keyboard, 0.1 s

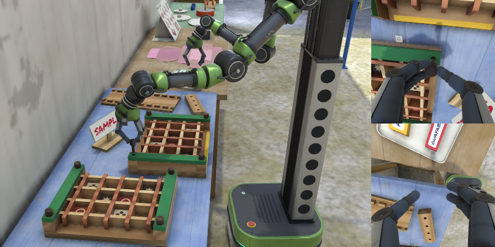R 53 765 2162, 1 100 0, 98 -1 18, 48, tips 0 -33 145, 12 32 147, -12 32 147. L -197 772 1319, 7 100 -1, -99 7 10, 12, tips 0 14 144, 12 -14 146, -12 -16 146. Base. Camera 914, 0 47 88, 100 -1 0

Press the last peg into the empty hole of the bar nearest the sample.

L> f2 x12
